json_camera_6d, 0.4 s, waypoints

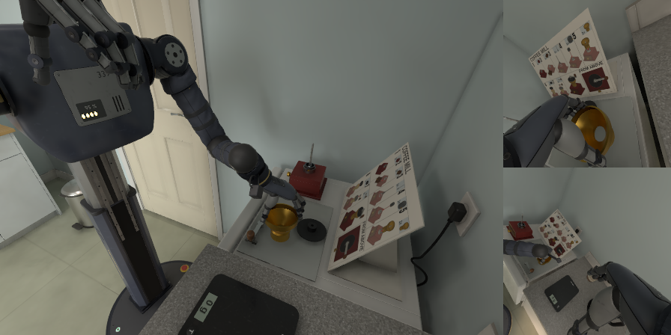R -202 -113 285, 0 84 54, 100 1 -3, 96, tips 15 -12 123, 21 106 124, 4 106 125, -13 107 122, -28 104 102. L 86 142 671, 1 84 55, -99 7 -10, 92, tips 16 6 125, 21 -101 125, 3 -102 125, -13 -98 121, -28 -97 106. Base. Camera 626, 0 -84 -54
{"right": {"position": [-0.202, -0.113, 0.285], "rotation": [0.034, -0.543, 0.839, 0.999, 0.015, -0.031], "gripper": 0.096, "thumb": [0.015, -0.012, 0.123], "index": [0.021, 0.106, 0.124], "middle": [0.004, 0.106, 0.125], "ring": [-0.013, 0.107, 0.122], "little": [-0.028, 0.104, 0.102]}, "left": {"position": [0.086, 0.142, 0.671], "rotation": [0.121, 0.541, -0.832, -0.993, 0.071, -0.098], "gripper": 0.092, "thumb": [0.016, 0.006, 0.125], "index": [0.021, -0.101, 0.125], "middle": [0.003, -0.102, 0.125], "ring": [-0.013, -0.098, 0.121], "little": [-0.028, -0.097, 0.106]}, "base": [0.000, 0.000, 0.000]}

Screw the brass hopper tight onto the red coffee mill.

{"right": {"position": [-0.202, -0.113, 0.286], "rotation": [0.037, -0.542, 0.839, 0.999, 0.019, -0.033], "gripper": 0.096, "thumb": [0.015, -0.012, 0.123], "index": [0.021, 0.106, 0.124], "middle": [0.004, 0.106, 0.125], "ring": [-0.013, 0.107, 0.122], "little": [-0.028, 0.104, 0.102]}, "left": {"position": [0.121, 0.056, 0.695], "rotation": [0.447, 0.483, -0.753, -0.895, 0.247, -0.372], "gripper": 0.078, "thumb": [0.014, -0.033, 0.126], "index": [0.020, -0.080, 0.128], "middle": [0.004, -0.090, 0.126], "ring": [-0.013, -0.091, 0.122], "little": [-0.028, -0.097, 0.106]}, "base": [0.000, 0.000, 0.000]}
